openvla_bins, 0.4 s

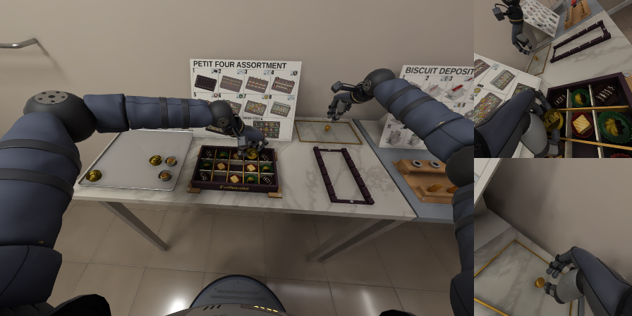R 404 -169 703, 0 67 75, 7 -74 66, 14, tips 15 32 124, 24 62 125, 7 61 125, -10 40 66, -21 39 59. L 54 -13 617, 0 66 75, -89 34 -30, 24, tips 16 -20 106, 17 -74 108, 6 -45 64, -10 -41 57, -22 -41 52. Base. Head 2 48. Camera 485, 0 -67 -74

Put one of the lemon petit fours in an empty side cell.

128 128 128 128 128 128 37 128 128 128 128 128 128 128 128 128 128 128 128 128 128 128 127 132 132 128 127 128 25 128 128 128 128 128 128 128 128 128 128 128 128 128 128 128 128 128 128 128 128
